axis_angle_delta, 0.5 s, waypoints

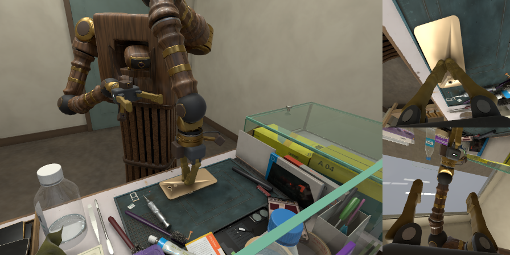R 348 146 196, 50 86 0, -86 50 0, 95. L 444 312 23, 1 0 -100, 71 70 0, 0. Camera 896 417 397, -88 -20 -42, -24 97 4

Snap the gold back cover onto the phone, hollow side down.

right position: 0.1 0.1 -0.1; rotation: -0.85 -0.30 0.44 0.5
left position: 0.0 0.0 1.6; rotation: 0.73 0.63 -0.25 0.9
